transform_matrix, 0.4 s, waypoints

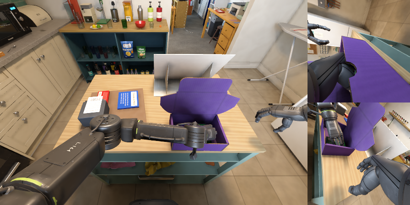R 400 -458 994, 0 0 -100, 76 64 0, 51, tips 12 8 104, 17 71 106, 3 71 106, -11 71 102, -23 73 92. L 417 -233 883, 55 1 -84, -2 100 0, 65, tips 13 -1 104, 17 -80 105, 3 -78 105, -10 -73 102, -23 -75 92. Base. Head 0 47. Camera 132 -3 1414, 68 0 -73, 0 -100 0
right matrix: -0.645 0.764 -0.001 0.400 0.764 0.645 0.001 -0.458 0.002 0.000 -1.000 0.994; gripper: 0.051; thumb: 0.012 0.008 0.104; index: 0.017 0.071 0.106; middle: 0.003 0.071 0.106; ring: -0.011 0.071 0.102; little: -0.023 0.073 0.092
left matrix: -0.838 -0.023 0.545 0.417 -0.021 1.000 0.010 -0.233 -0.545 -0.003 -0.838 0.883; gripper: 0.065; thumb: 0.013 -0.001 0.104; index: 0.017 -0.080 0.105; middle: 0.003 -0.078 0.105; ring: -0.010 -0.073 0.102; little: -0.023 -0.075 0.092
base: 0.000 0.000 0.000
head: 0.001 0.819

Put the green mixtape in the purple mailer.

right index: 0.018 0.072 0.106; middle: 0.003 0.072 0.105; ring: -0.011 0.071 0.101
left matrix: -0.839 -0.023 0.544 0.417 -0.019 1.000 0.013 -0.232 -0.544 0.000 -0.839 0.880; gripper: 0.067; thumb: 0.013 0.000 0.104; index: 0.017 -0.081 0.105; middle: 0.003 -0.080 0.105; ring: -0.010 -0.075 0.102; little: -0.023 -0.076 0.092
